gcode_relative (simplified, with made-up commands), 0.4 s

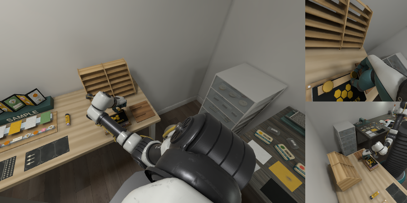R 498 -355 79, 1 1 -100, 27 -96 -1, 8, tips 15 30 124, 15 63 125, 6 44 63, -10 42 56, -22 41 51. Base. Head -55 48. Camera 36 -68 710, 39 -55 -74, -82 -58 0

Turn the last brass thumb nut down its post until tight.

G91 G1 X0.3 Y0.6 Z-0.1 A0.1 B0.3 C-39.8 S0.0
